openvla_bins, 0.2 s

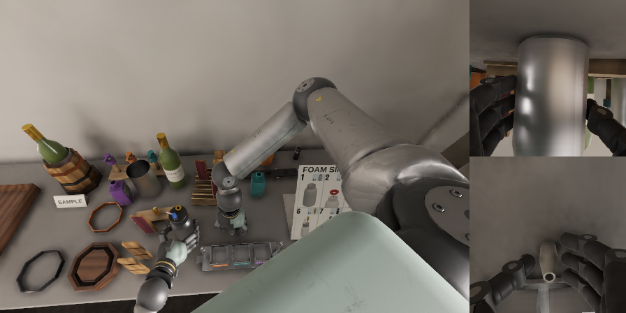R -12 265 751, 1 64 77, 100 -7 4, 27, tips 0 -22 144, 23 22 146, 0 22 147, -23 22 147. L -182 252 726, 12 -44 89, -99 -10 8, 67, tips 0 45 145, 23 -38 146, 0 -39 146, -23 -37 146. Base. Head -30 50. Camera 785, 0 -64 -77

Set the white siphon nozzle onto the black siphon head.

128 129 130 128 128 128 58 128 128 128 128 128 128 128 128 128 128 128 128 128 128 128 128 128 128 105 128 128 128 128 128 128 128 128 128 128 128 128 128 128 128 128 128
